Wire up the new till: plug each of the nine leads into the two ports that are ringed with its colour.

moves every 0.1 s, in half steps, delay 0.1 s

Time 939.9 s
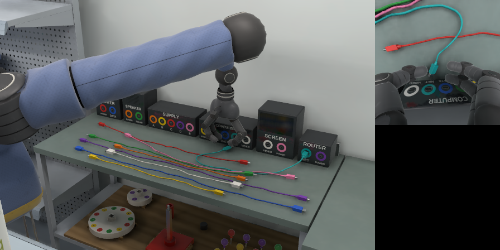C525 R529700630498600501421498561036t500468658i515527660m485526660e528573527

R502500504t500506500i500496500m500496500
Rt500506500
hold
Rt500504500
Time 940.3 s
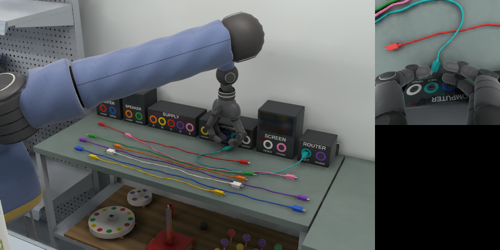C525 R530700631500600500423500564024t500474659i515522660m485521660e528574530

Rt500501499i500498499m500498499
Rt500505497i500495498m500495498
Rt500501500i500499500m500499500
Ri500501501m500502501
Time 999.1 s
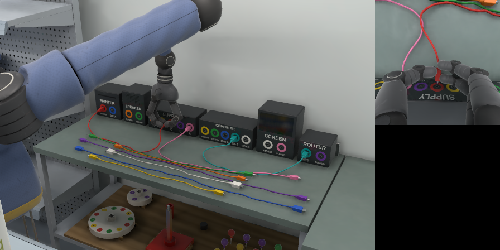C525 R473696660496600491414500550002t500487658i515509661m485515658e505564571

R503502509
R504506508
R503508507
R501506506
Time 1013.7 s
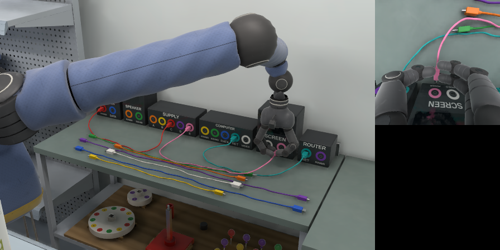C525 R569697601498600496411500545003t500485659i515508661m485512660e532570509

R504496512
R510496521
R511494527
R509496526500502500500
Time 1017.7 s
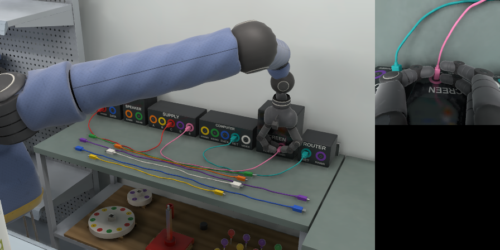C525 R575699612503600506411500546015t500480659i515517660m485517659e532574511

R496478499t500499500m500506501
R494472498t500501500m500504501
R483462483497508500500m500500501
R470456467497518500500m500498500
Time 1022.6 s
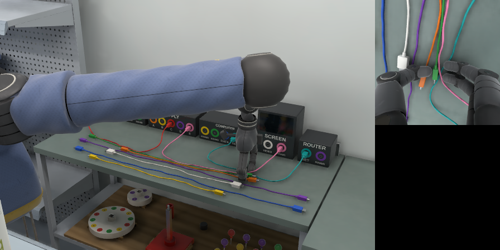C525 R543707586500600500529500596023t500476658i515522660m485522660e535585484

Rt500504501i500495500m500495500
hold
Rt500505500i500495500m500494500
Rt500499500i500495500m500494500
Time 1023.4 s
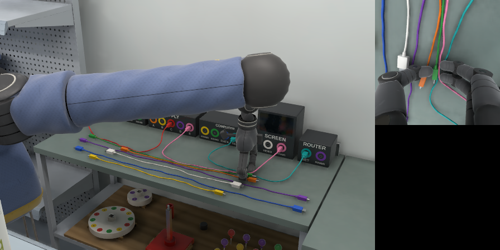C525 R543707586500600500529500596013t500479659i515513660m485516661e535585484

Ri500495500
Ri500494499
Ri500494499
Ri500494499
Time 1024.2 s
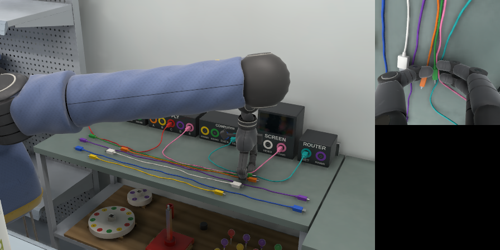C525 R543707586500600500529500596008t500480658i515507661m485515661e535585484

Rt500523485i500479486
Rm500481489
Rt500522486i500478486m500480489
hold
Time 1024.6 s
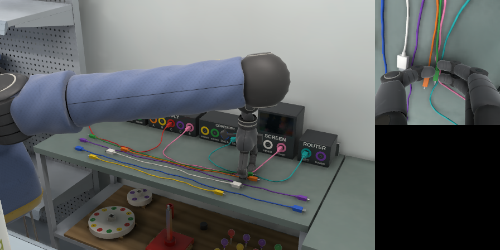C525 R543707587500600500529500596004t500484658i515508661m485513660e535585484

Rt500522485
Rt500522485i500477485
Rm500479488
hold
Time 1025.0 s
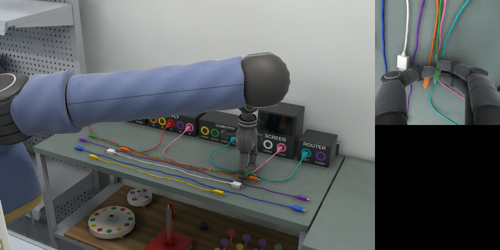C525 R543707586500600500529500596003t500484658i515508661m485513660e535585484

hold
hold
R495496497
R495488497i500477485
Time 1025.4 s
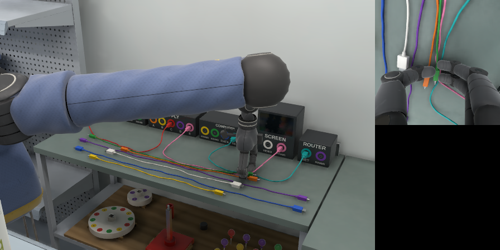C525 R543707586500600500529500596003t500484658i515508661m485512660e535585484

R495478497
R495470497i500477485
R494464498
R494464498
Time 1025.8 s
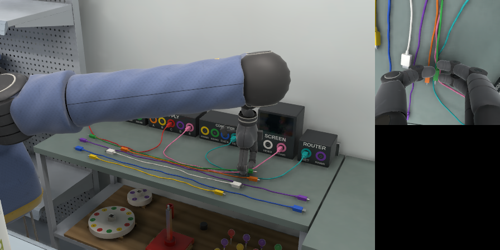C525 R543703586500600500529500596003t500484658i515507662m485512660e535583483

R496468499t500523484
R497480498
hold
Ri500477484m500478487
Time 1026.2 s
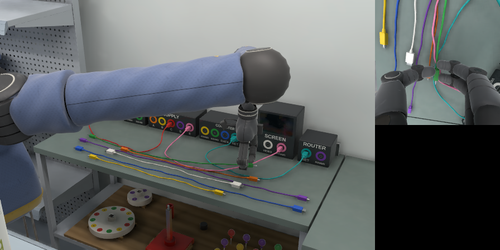C525 R543698586500600500529500596003t500484658i515507662m485513661e535582482

hold
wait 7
R486482512500484500500e499486516
R476470527500470500500e495464531
R469462537500464500500e493450539
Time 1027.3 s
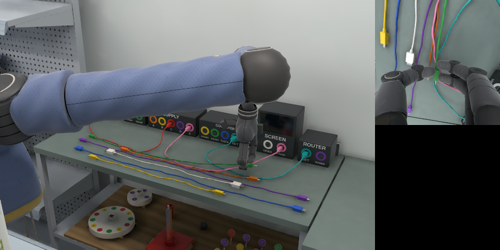C525 R543697587500600500525500597003t500484658i515507662m485512661e535580483

R470466535500462500500t500521486i500479486m500481489e494462537
R472472534502462501500t500518488i500481488m500483490e495478535
R470478533500462503500t500521487i500479487m500481489
R467484530499464502500t500523485i500478485m500479487
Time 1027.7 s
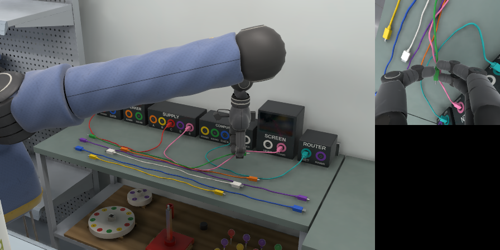C525 R537691595499600500498500600003t500484659i515507662m485512661e533571491

R465486532500464500500t500524483i500477484m500478486
R464488531500462500500t500524483
R459488530499462502500m500477485
R456490532499460502500e495490538
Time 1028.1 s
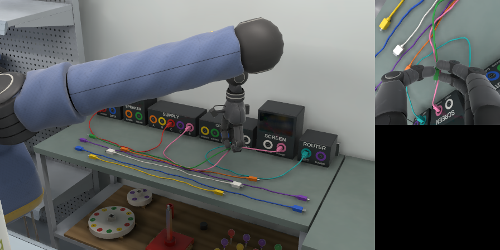C525 R533689602498600500472500596002t500484659i515506662m485513663e532569498

R455492532502460501500e494492540
R456494532502460501500t500528480m500478485e493492541
R468496532500462500500t500521485i500482487m500486491
R472500534499462502500
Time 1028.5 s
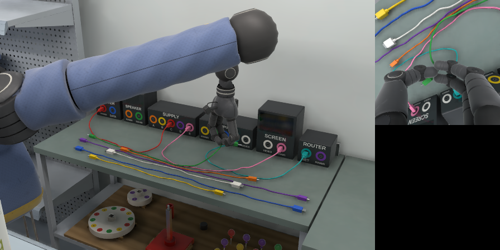C525 R525688608497600499446499584000t500489658i515502660m485503657e531566507

R473502535499462502500
R469502537499462502500t500521484m500485490
R467504540500462500500
R465512546500464500500
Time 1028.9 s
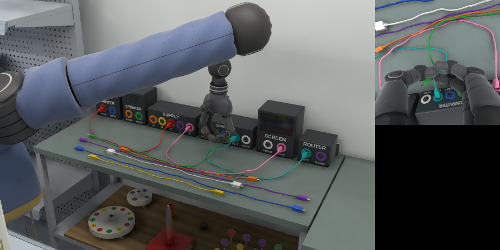C525 R520689616496600497425499566000t500490658i515502660m485504658e529565516

R466520552500464500500m500484490
R470526557500466500500
R472528554500472500500
R480518535500484500500
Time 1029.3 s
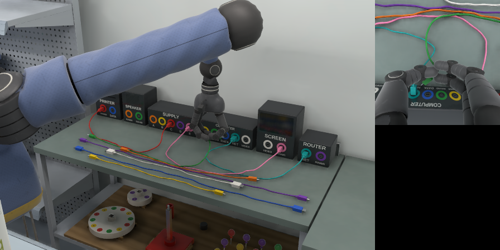C525 R513694627497600495410499544000t500490658i515502660m485503658e526566530

R492504511500494500500
hold
hold
R496496499
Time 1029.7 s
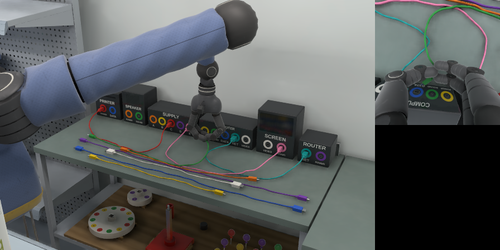C525 R511696631497600495407499537000t500490658i515502660m485503658e524567535

hold
hold
hold
R497494500
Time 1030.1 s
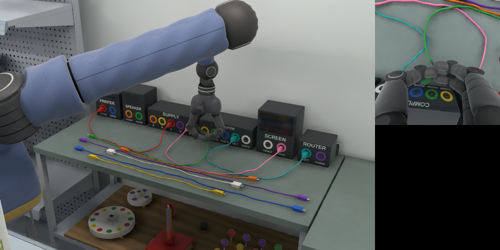C525 R511696631497600495407499538000t500490658i515502660m485503658e524567535

Rt500516488i500488490m500490493
R497494500t500502495i500504496m500504498
Rt500490500i500517500m500516502
Rt500486502i500520501m500518503
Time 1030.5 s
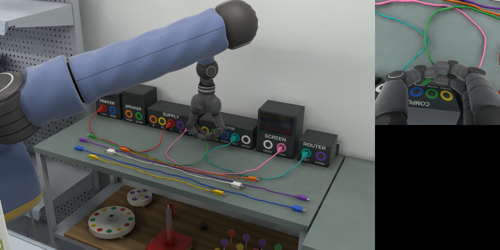C525 R511696631497600495407499538000t500490656i515504658m485505656e524567535

Rt500487503i500519502m500518504
Rt500494501i500509501m500508501
Ri500502500m500502500
Ri500498500m500499500
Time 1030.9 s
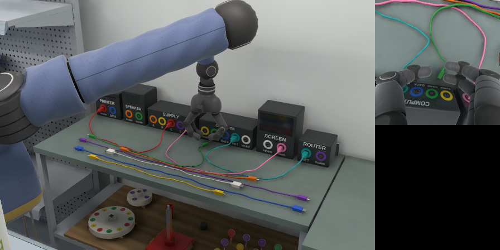C525 R511696631497600495407499538025t500476659i515524660m485523660e524567535

hold
Rm500499500
hold
R497494500
R497480505501508498500
R496470512501518498500
R496480517502524497500
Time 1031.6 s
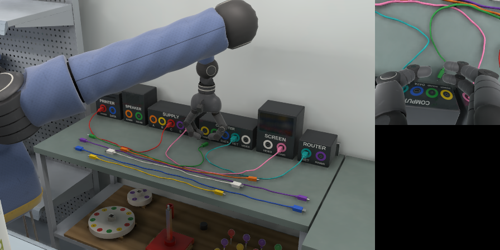C525 R511695631497600495408499540023t500476659i515522660m485522660e524566535

R495502518504528498500
R495516518504530498500
R497520518504530498500
R496524517503530495500
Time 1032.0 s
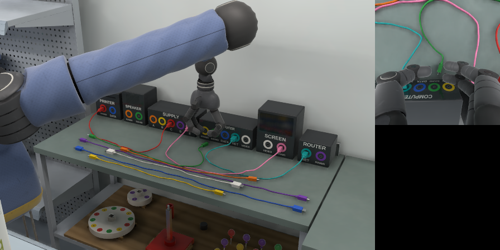C525 R511694635498600498418500557023t500476659i515522660m485522660e525568536

R496522517503528495500
R495512511502518497500
hold
hold
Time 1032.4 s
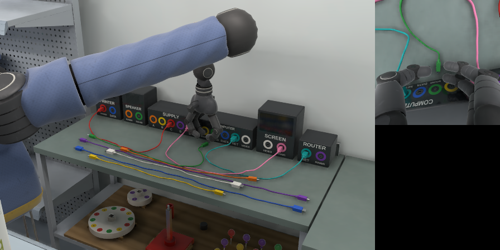C525 R511699639500600500430500571023t500476659i515522660m485522660e525573538

R498496499
R497498500
R496510499500494500500
R492524497500488500500
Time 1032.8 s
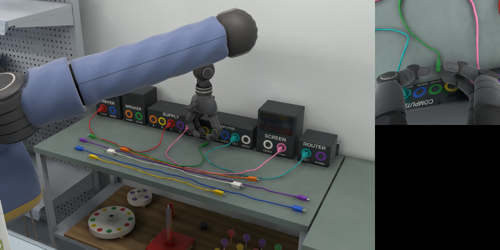C525 R511699639500600500430500571023t500476659i515522660m485522660e525573538

R492528497500490500500
R494524498502494501500
R496520499e500514507
R498518499
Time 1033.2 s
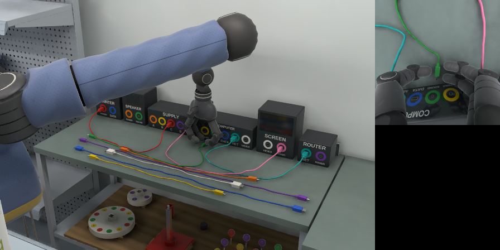C525 R510704638500600500425500567023t500476659i515522660m485522660e525576539

R497508500
hold
hold
hold
Rt500505500i500495500m500495500
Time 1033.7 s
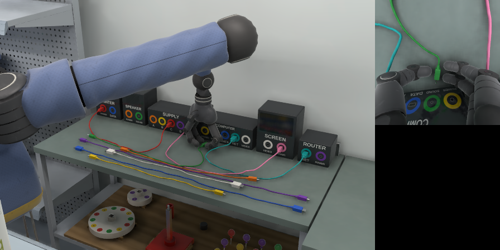C525 R510707638500600501425499566023t500476659i515522660m485522660e525577539

hold
Rt500504500i500495500m500495500
Rt500503500i500495500m500495500
Rt500503500i500495500m500495500
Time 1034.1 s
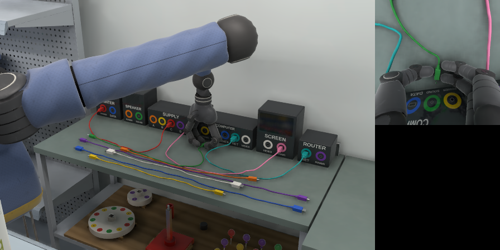C525 R510707638500600501425499566013t500481659i515517660m485517660e525577539

Rt500503500i500495500m500495500
Rt500504500i500495500m500495500
Rt500499500i500495500m500500499
Ri500495499
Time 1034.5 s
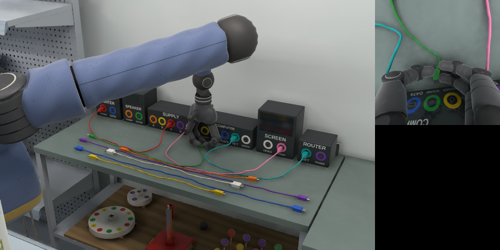C525 R510707638500600501425499566006t500484659i515512661m485513661e525577539

Rt500505497i500496498m500495498
Rt500515492i500491494m500488495
Rt500522486i500485490m500482490
Rt500524484i500482488m500480488
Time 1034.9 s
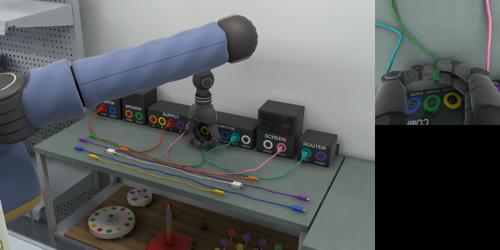C525 R510707638500600501425499566003t500484659i515509660m485512660e525577539

hold
Rm500479488
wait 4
R497496500
R497490500
R497482500
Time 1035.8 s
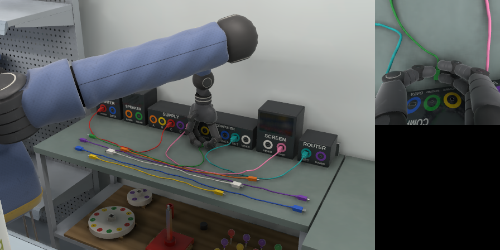C525 R510707638500600501425499566003t500485659i515509660m485512660e525577539

R497474498
R497468498
R498464499
R497464500
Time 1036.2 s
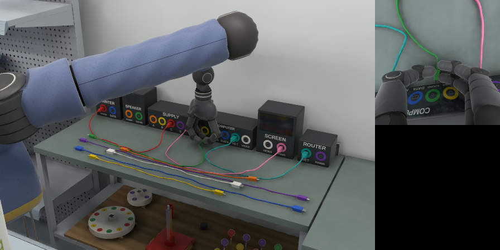C525 R510702638500600501425499566003t500485659i515509660m485512660e525575538

R497472500
hold
R496496499
hold
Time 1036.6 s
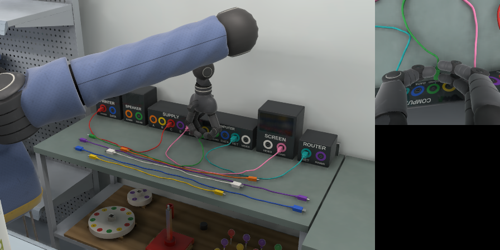C525 R510698638500600501425499566003t500485659i515509660m485512660e525572537

hold
R500476490497490500500
R500460478497480500500e497474491
R497464469496472502500e499472484
R497486466495470504500
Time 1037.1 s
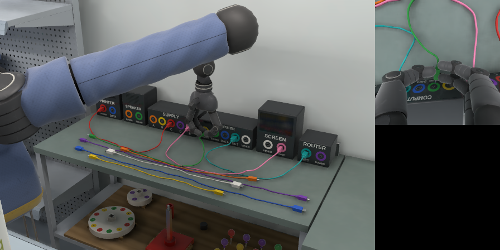C525 R510694636499600499421500561003t500485659i515509660m485512660e525569536

R506512475496472502500
R511528488496478502500
R507520497497488500500
R500506500
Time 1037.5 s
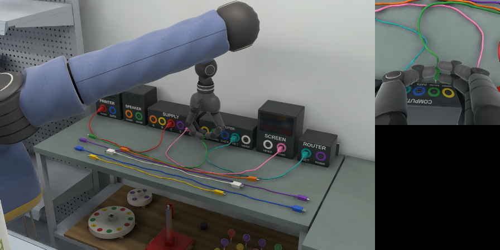C525 R511695631498600496410499544003t500485659i515509660m485512660e525568534

hold
hold
hold
hold
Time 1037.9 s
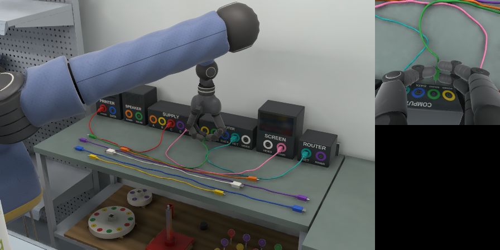C525 R511696631498600496409500543003t500485659i515509660m485512660e525569534

R504496512
R510496521500498500500
R511494527
R512494525
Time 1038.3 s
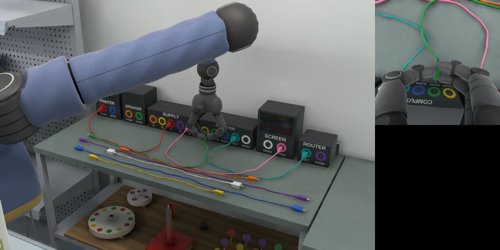C525 R513696633498600496409500542003t500485659i515509660m485512660e525569536

R508494520
R507496515500498500500
R502502511
R503506509e495504514
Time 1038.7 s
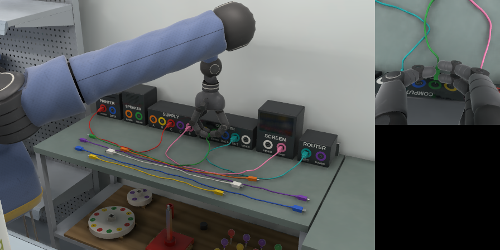C525 R515696638497600496409499541003t500485659i515509660m485512660e523569540

R501508508501500498500
R501504506
R499504504
R500502503
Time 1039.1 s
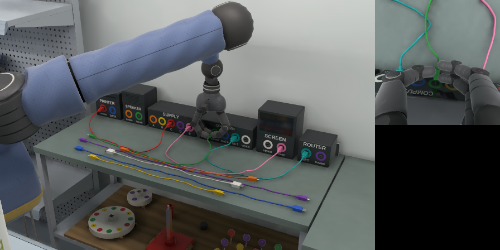C525 R516698639498600496409500541003t500485659i515509660m485512660e523570542

R502500501
R503500502
R499500504
R494498508
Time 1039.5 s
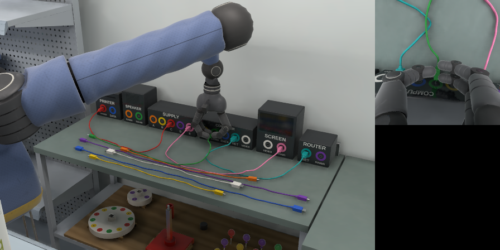C525 R517699640498600496409500541003t500485659i515509661m485512660e523570542

R497498508
R503498507
R501498506
R501498506
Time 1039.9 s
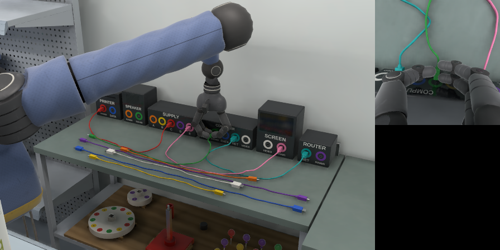C525 R517699641498600496409500541003t500485659i515509661m485512660e522570543

hold
hold
hold
R501498506
R503498509
